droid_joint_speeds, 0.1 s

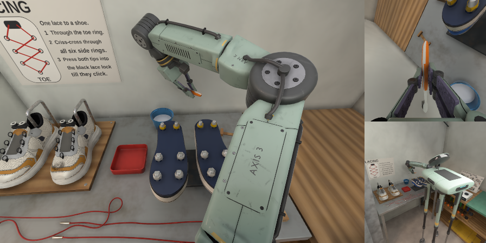R joints 31 120 -88 86 91 -111 8, 786 32 213, 22 -50 -84, -61 60 -52, 12. Torso joints 599. Base. Head 6 40. Camera 241 9 519, 76 8 -64, 10 -99 0

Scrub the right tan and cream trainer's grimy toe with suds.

[-0.56, -0.01, -0.42, -0.38, -0.28, -0.05, -1.60, 1.00, 0.000, 0.000, 0.000, 0.00, 0.00, 0.00]
